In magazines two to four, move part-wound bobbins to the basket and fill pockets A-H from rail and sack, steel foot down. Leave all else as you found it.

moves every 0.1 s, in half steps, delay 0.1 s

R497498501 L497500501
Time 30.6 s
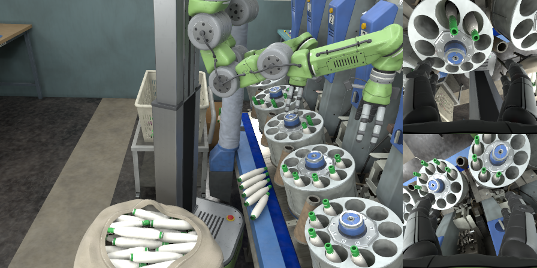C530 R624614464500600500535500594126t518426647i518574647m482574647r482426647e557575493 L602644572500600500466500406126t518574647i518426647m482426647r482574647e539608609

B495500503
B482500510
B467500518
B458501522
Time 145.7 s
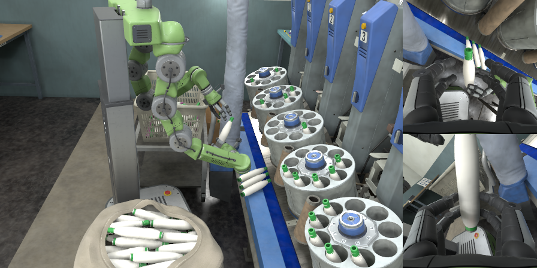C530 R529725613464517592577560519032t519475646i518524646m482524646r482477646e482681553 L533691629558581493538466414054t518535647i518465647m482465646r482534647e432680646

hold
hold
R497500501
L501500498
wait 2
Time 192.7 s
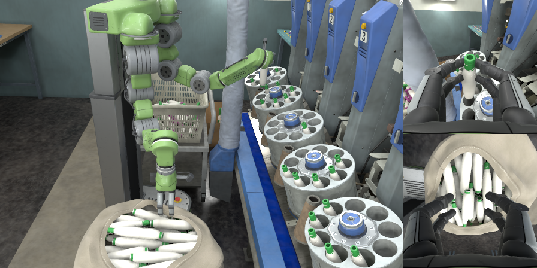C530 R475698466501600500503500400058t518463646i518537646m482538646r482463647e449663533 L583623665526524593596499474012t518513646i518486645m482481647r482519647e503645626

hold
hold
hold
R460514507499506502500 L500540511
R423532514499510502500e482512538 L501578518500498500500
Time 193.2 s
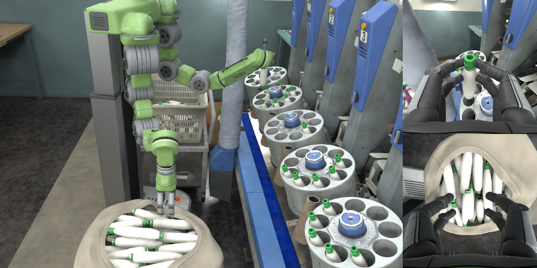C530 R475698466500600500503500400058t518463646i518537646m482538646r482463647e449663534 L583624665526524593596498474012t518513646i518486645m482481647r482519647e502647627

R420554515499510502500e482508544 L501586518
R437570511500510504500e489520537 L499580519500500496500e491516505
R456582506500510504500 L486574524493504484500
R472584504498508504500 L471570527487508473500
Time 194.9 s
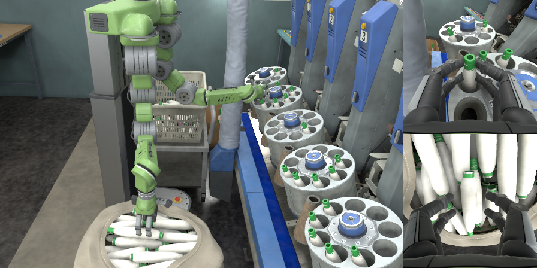C530 R456727469496600501491500400058t518463646i518537646m482538646r482463647e446671544 L583674676539529588590468471012t518513646i518486646m482481647r482519647e484664635

hold
hold
hold
R499530502499502497500t500504500i500495500m500495500r500505500 Lt500494498i500509497m500513496r500487496
R502560501498502495500 Lt500501500i500501500m500501500r500499500
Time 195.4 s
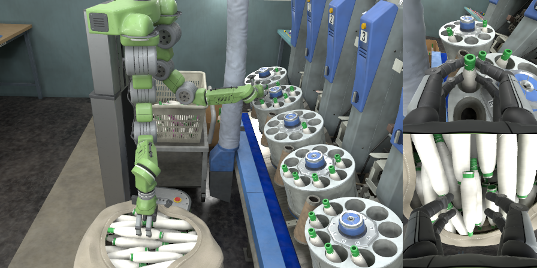C530 R456728469497600500491500400058t518463646i518537646m482538646r482463647e446671545 L583674676539529588590468471012t518513646i518486646m482481647r482519647e484664635

R502556501t500504500i500495500r500505500 Li500499500m500499500r500501500
R498536499t500504500i500495500m500495500r500505500 Lt500501500i500498500m500499500r500501500
R497518501t500502500i500497500m500497500r500504499 Lt500501499i500498499m500498499r500502499
Rt500508499i500488498m500488498r500512497 Lt500502500i500497500m500498500r500502500
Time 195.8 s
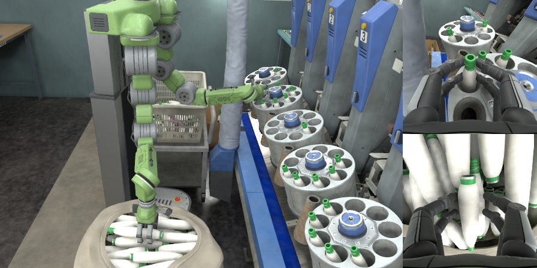C530 R457739469499600500490500401047t518468646i518531646m482532646r482469647e445673545 L584674675539529588590468471016t518516646i518484646m482478648r482521647e484664635

Rt500501500i500498500m500498500r500502500 Lt500510499i500492500m500493499r500507499
Rt500507499i500490498m500490498r500510498 Lt500509501i500492501m500495500r500505500
Rt500498501i500504501m500503501r500496501
Rt500504501i500497501m500496501r500498501 Li500496501m500500499r500501500
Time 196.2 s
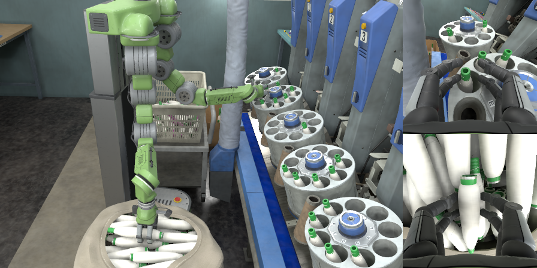C530 R456739469499600500490499401035t518473646i518524646m482526646r482475646e445673545 L583674676539529588590468471032t518524646i518477646m482473647r482526647e484664635

Rt500508501i500502501 Lt500501500m500501500
Rt500504500
Rt500498500m500495500
Rm500494500
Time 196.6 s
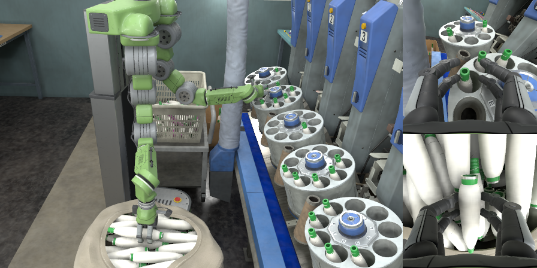C530 R456738469499600499490499400033t518476647i518526647m482526647r482472647e445673545 L583674676539529588590468471036t518526647i518474647m482473647r482526647e484664635

hold
Rm500493500
Rt500504499i500495499m500494498r500505499
Rt500512497i500485496m500484494r500516496
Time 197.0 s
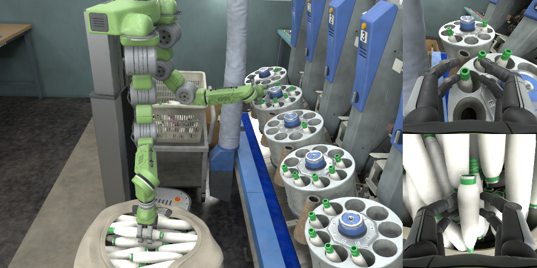C530 R457738469498600499490499400037t518473647i518526647m482524648r482472647e445673545 L584674675539529588590468471036t518526647i518474647m482473647r482526647e484664635

Rt500519494i500476491m500474489r500525491
Rt500518493i500475490m500472488r500526490
Rr500524491
Rr500523492
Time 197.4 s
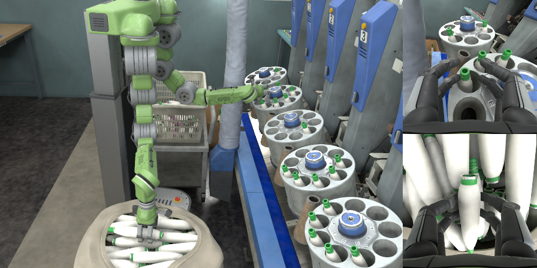C530 R457739469498600499490499400028t518478646i518522645m482522646r482477645e445673545 L584674675539529588590468471036t518526647i518474647m482473647r482526647e484664635

Rt500515495r500522492
hold
R499488502 L491480501t500505500i500495500m500495500r500505500
R499466502 L477448497501500498500t500509500i500491500m500491500r500509500
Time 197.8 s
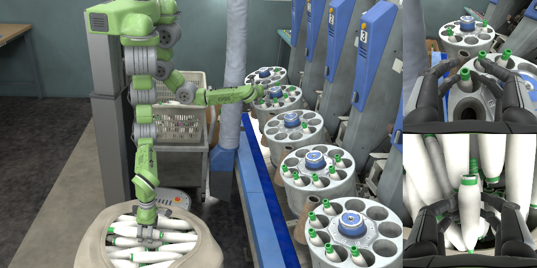C530 R457738469499600500490500400028t518478646i518522645m482522646r482477645e445673546 L583672675539529588590468471037t518527647i518473647m482473647r482527647e484664635

R498448499 L465436479504500495500
R498444499 L457444448508502490500
R510444502504504500500 L454462423511504489500
R530446510513512499500 L455482410511504489500
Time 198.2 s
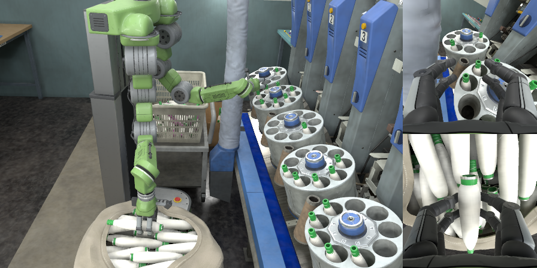C530 R457726470499600500489500401028t518478646i518522645m482522646r482477645e445670545 L574660665542522588587464467053t518535647i518466647m482465647r482534647e477663634

R553462520520518498500 L461502406510506487500
R569486526522520498500 L466516404510508487500
R578502532522518498500 L474532405510510487500
R581508535522518498500e514492471 L482544408510514487500e497504492
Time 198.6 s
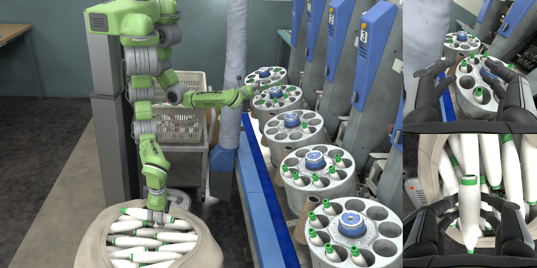C530 R472722475501599516475515404028t518478646i518522645m482522646r482477645e447666538 L567663644549511586581458459053t518535647i518465647m482465647r482535647e472665632

R578510536522518498500 L488556413509518489500
R576510540523516497500 L493564417509522489500
R578508543523516497500 L491570423509526489500
R577504545522518498500 L487574427508530490500
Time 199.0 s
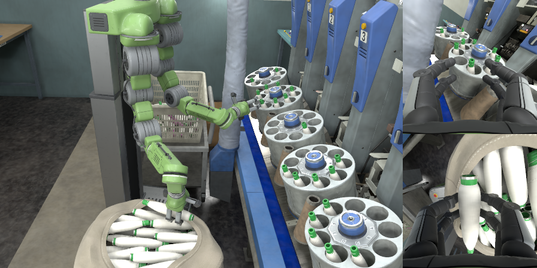C530 R489724484505595532464531412028t518478646i518522645m482522646r482477645e451664533 L565676625563500578569455444053t518535647i518465647m482465647r482535647e471667630

R573500548522518500500 L481572431508532492500
R572496551522516500500 L474570437508534492500
R571492553522516500500 L467566443506536490500
R570490555521516502500 L463562448506536490500
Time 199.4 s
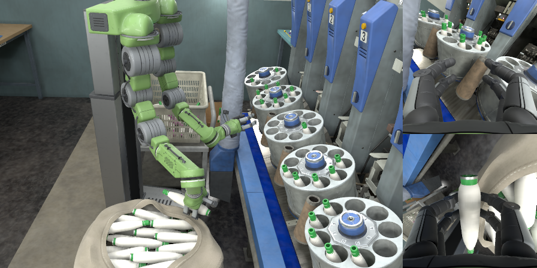C530 R505724495508589545453544423028t518478646i518522645m482522646r482477645e455661529 L561690610580491560550455426053t518535647i518465647m482465647r482535647e467671631

R567490558521516502500e522496489 L459558453506536490500e489506511
R567488558523516503500e521498491 L456552456505536487500
R564486559523518503500 L452548454503534486500
R564486561523518503500 L448542453503534486500
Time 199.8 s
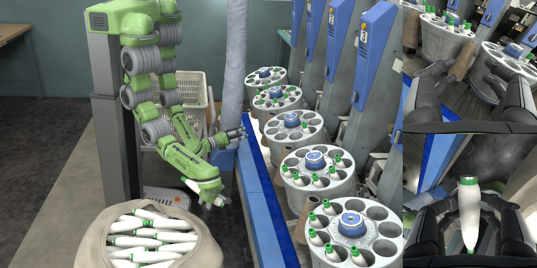C530 R520721508512581558443553437028t518478646i518522645m482522646r482477645e460660527 L551702599591481537525454415053t518535647i518465647m482465647r482535647e464672633

R564484561522516505500 L445532449502534486500
R564482561524516505500 L442524446502534486500
R562480560524516505500 L441514439501534487500
R561478562524516505500 L438504429499534487500
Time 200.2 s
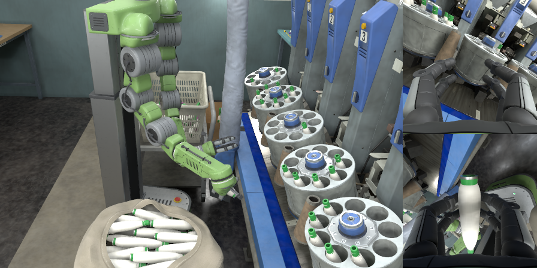C530 R534717521516571569434560454028t518478646i518522645m482522646r482477645e466658525 L539707586595471513498454411053t518535647i518465647m482465647r482535647e462674633

R561478562524516505500 L442490420497530486500
R559478561523516507500 L446480417496526488500
R559476561523516507500 L451470415496522490500
R559474561523516507500 L455464414497520492500
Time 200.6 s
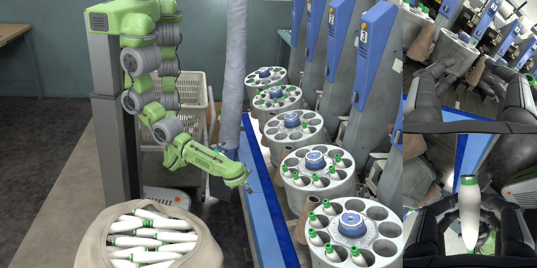C530 R548712534520559578426562473028t518478646i518522645m482522646r482477645e472656525 L527703567593462495476453415053t518535647i518465647m482465647r482535647e462674626

R544480546517512505500 L467470434496514494500
R521490524508506501500e506508502 L483484469e498496484
hold
R499498502
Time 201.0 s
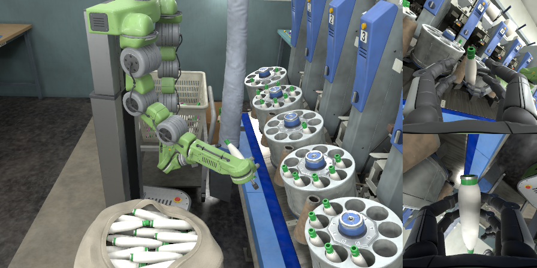C530 R554710541523553582424562481028t518478646i518522645m482522646r482477645e475657526 L522699558591460490470452417053t518535647i518465647m482465647r482535647e461673622

hold
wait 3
L498500504
hold
hold
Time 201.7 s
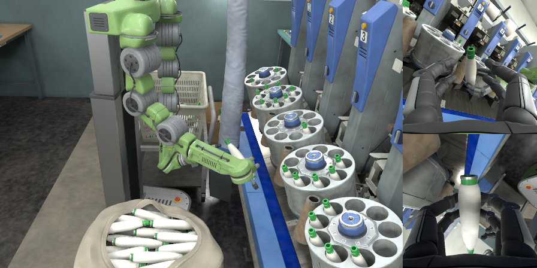C530 R554710540523553582424562481028t518478646i518522645m482522646r482477645e474657526 L523699559591460490470452417053t518535647i518465647m482465647r482535647e461673623

hold
L523486497t500494500i500506500m500506500r500494500
Ri500476490m500474490 L548474494500502500500t500489500i500511500m500512500r500489500
L554472494499502502500t500488500i500512500m500512500r500488500
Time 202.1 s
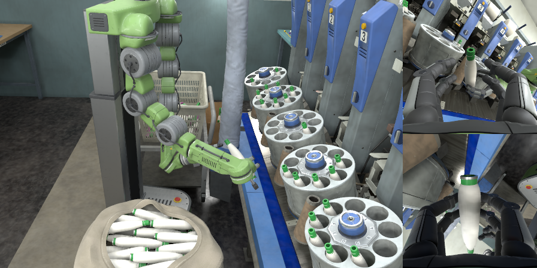C530 R554710540523553582424562481028t518478646i518522645m482522646r482477645e474657526 L528696558591460490470452417044t518530647i518470647m482469647r482531647e463673624

L550472495t500488500i500513500m500513500r500488500
L531482498t500489500i500512500m500512500r500488500
Lt500495499i500507498m500507498r500493498
Lt500495498i500508497m500509497r500491497
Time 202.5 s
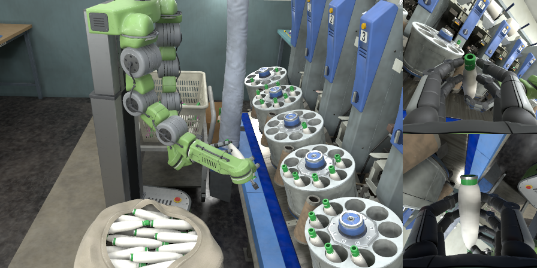C530 R554710540523553582424562482027t518478646i518521645m482521646r482477645e474657526 L535693557591461489470452418017t518516647i518483647m482480647r482520647e464672624

hold
Lr500491497
Lt500497499i500506498m500510497r500490497
Rt500512496i500482493m500481493r500517495 Lt500496498i500507497m500511496r500488496
Rt500504499i500494499m500493499r500506499 Lt500495498i500509497m500513496r500487496
Rt500499500i500501500m500501500r500499500 Lt500494498i500509496m500514495r500486495
Rt500499500i500501500m500501500r500499500 Li500510495m500515494r500484494
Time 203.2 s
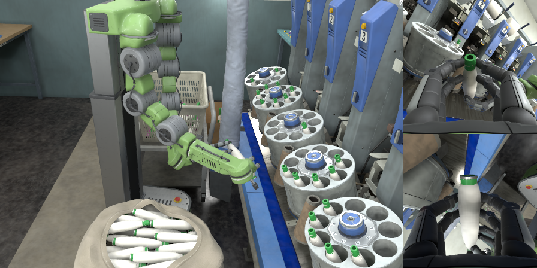C530 R554710540523553582424562481030t518476646i518523646m482523647r482475646e475657526 L535693557591461489470452418014t518515645i518485645m482481646r482520646e464672625

Rt500499500i500501500m500501500r500499500 Lt500493497i500511495m500516493r500483493
Rt500498500i500502500m500501500r500498500 Lt500492497i500512495m500517493r500482493
Rt500495500i500506500m500507500r500495500 Lt500491496i500513495m500518493r500481492
Rt500487500i500513501m500514500r500488501 Lt500490496i500515494m500519492r500480492
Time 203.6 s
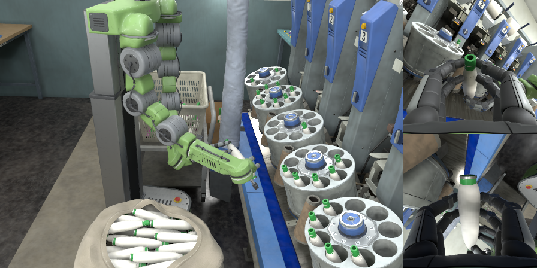C530 R554710541523553582424562481036t518473646i518525646m482525647r482473646e474657526 L535693557591461489470452418013t518515645i518486645m482482646r482519646e464672625

Rt500489500m500512500 Li500516494m500520492r500478491
Rt500493501r500494501 Lt500489495i500517493m500522491
Rt500499500r500498500 Li500516493r500477490
hold
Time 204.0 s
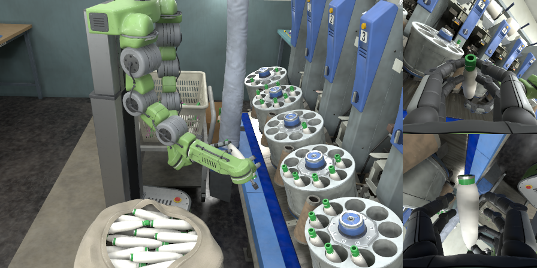C530 R554710540523553582424562481057t518463647i518536647m482537647r482463647e474657526 L535693557591461489470452418013t518515645i518486645m482482646r482519646e464672624

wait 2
R497496497
R490480472
R482464445 L499494508497498501500
R477464436492496494500 L499474534497486503500
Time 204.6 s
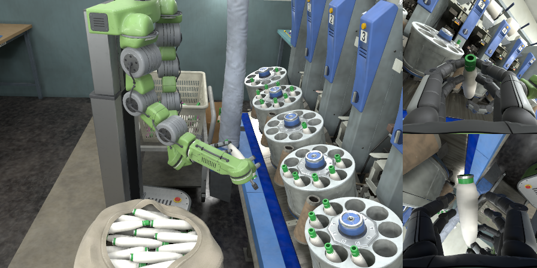C530 R553707536524553582424562482057t518464646i518537647m482537647r482463647e474655524 L535693557591461490470452418013t518515645i518486645m482482646r482519646e464672625

R474474437483492489500 L501452565497472507500
R470484442477488486500 L501442581496466509500
R466492445475488487500 L501440582496464509500
R462500445476488490500 L501440581496464509500
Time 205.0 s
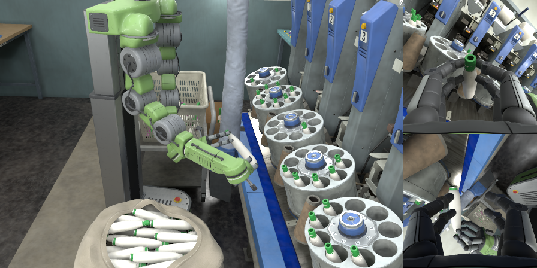C530 R547703522523561575431565469057t518464646i518537647m482537647r482463647e471653522 L536683571594467509490449415013t518515645i518486645m482482646r482519646e461671635

R460504445476486490500 L504440580495464511500
R455508447475486492500 L507438578497464512500
R452508448473486493500 L510436582497464514500
R450508449474486494500 L513434583495464513500
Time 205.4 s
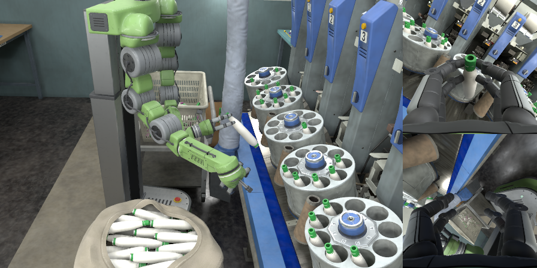C530 R537704509521573565439562451057t518464646i518537647m482537647r482463647e467653521 L537670589591477534517448417012t518515645i518486645m482482646r482519646e460668641

R450508449474486496500 L518434581493466512500
R447510450474486496500 L527432576491468511500
R445508449474486496500 L535430573488468513500
R442508448475486498500 L543430568487468512500
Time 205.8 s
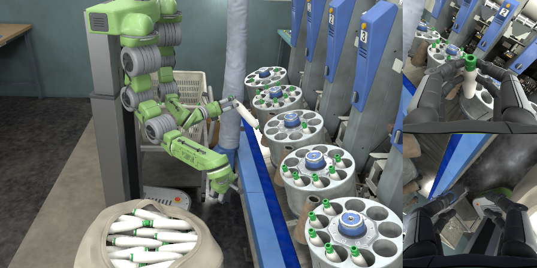C530 R526707497519584552448553433057t518464646i518537647m482537647r482463647e462654523 L542656607582489556542446427012t518515645i518486645m482482646r482519646e460665641

R442506448474486500500 L552428563485472511500
R442504448474484500500 L553426561483474510500
R440502447474484500500 L550424562480474511500
R437500448476484501500 L541424562481476514500
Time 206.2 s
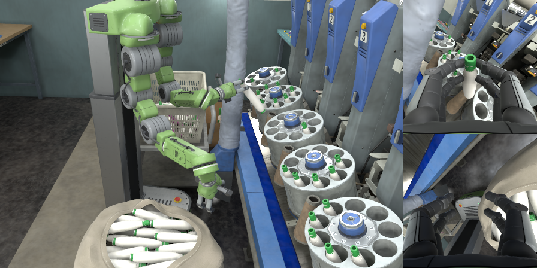C530 R513708485515592536457539419057t518464646i518537647m482537647r482463647e458656525 L553641621569504573561444445012t518515645i518486645m482482646r482519646e467662632

R436500450475484503500 L531426567482478518500
R437494453475484503500 L520438571485476522500
R435490458476482505500 L512454576486476523500
R436486467475482507500 L508472581491474522500
